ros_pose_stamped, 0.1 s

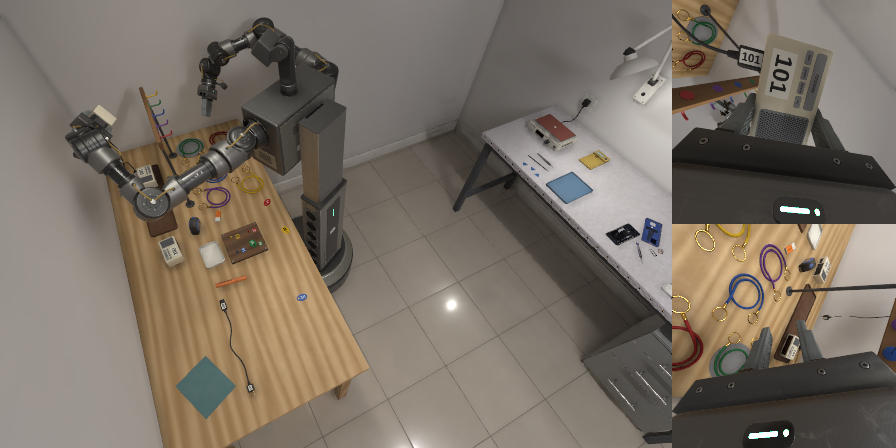R 522 84 286, -33 66 -68, -31 60 73, 35. L 501 525 545, 75 -55 -37, 56 24 79, 70. Base. Camera -765 870 1450, 30 -46 -83, -81 -59 3
right_pose: {position: {x: 0.5221, y: 0.0839, z: 0.2862}, orientation: {x: 0.215, y: -0.891, z: -0.390, w: 0.090}}
right_gripper: {position: 0.0349}
left_pose: {position: {x: 0.5013, y: 0.5253, z: 0.5451}, orientation: {x: 0.608, y: 0.562, z: 0.110, w: 0.550}}
left_gripper: {position: 0.0700}
base: {forward: 0.0000, left: 0.0000, turn_left: 0.000}

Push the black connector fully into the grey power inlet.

right_pose: {position: {x: 0.5192, y: 0.0843, z: 0.2877}, orientation: {x: 0.216, y: -0.891, z: -0.390, w: 0.088}}
left_pose: {position: {x: 0.4972, y: 0.5259, z: 0.5473}, orientation: {x: 0.607, y: 0.560, z: 0.112, w: 0.552}}
left_gripper: {position: 0.0598}
base: {forward: 0.0015, left: 0.0000, turn_left: 0.009}
